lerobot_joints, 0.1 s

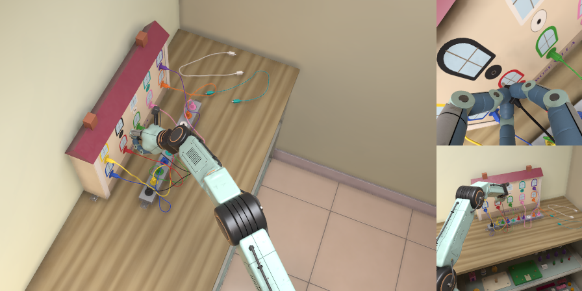R joints 41 52 62 64 28 83, 667 -463 1006, 75 -15 -64, -66 -21 -72, 2, tips 0 -6 142, 11 3 144, -10 3 144. Torso joints 288. Base. Camera 181 233 2420, 14 -47 -87, -93 -36 4
{"j1.pos": 40.8, "j2.pos": 52.2, "j3.pos": 61.7, "j4.pos": 64.2, "j5.pos": 28.3, "j6.pos": 83.3, "grip.pos": 2, "thumb_x.pos": 0.0, "thumb_y.pos": -5.8, "thumb_z.pos": 142.3, "index_x.pos": 10.9, "index_y.pos": 2.7, "index_z.pos": 144.3, "middle_x.pos": -10.4, "middle_y.pos": 2.5, "middle_z.pos": 144.4, "t1.pos": 287.9, "forward.pos": 0.0, "left.pos": 0.0, "turn_left.pos": 0.0}

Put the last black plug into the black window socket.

{"j1.pos": 39.7, "j2.pos": 54.6, "j3.pos": 57.4, "j4.pos": 61.2, "j5.pos": 27.3, "j6.pos": 87.4, "grip.pos": 17, "thumb_x.pos": 0.0, "thumb_y.pos": 7.2, "thumb_z.pos": 133.3, "index_x.pos": -24.1, "index_y.pos": -9.3, "index_z.pos": 115.3, "middle_x.pos": 25.1, "middle_y.pos": -9.5, "middle_z.pos": 114.9, "t1.pos": 287.9, "forward.pos": -0.1, "left.pos": 0.0, "turn_left.pos": 0.0}
